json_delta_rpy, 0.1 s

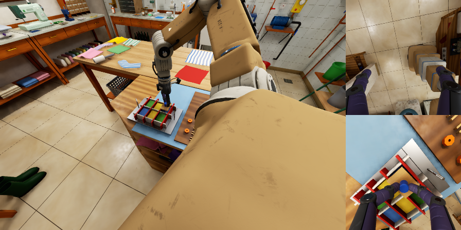R 329 -462 101, -1 -1 -100, -79 61 0, 14, tips 0 -14 146, 0 16 146. L 331 336 340, 0 0 -100, 0 -100 0, 126, tips 0 75 146, 0 -74 147. Base. Head -60 50. Camera 56 -67 566, 32 -55 -77, -87 -50 0

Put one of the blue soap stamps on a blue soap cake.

{"right": {"position": {"x": 0.0, "y": 0.2, "z": -0.4}, "grip": 0.00}}
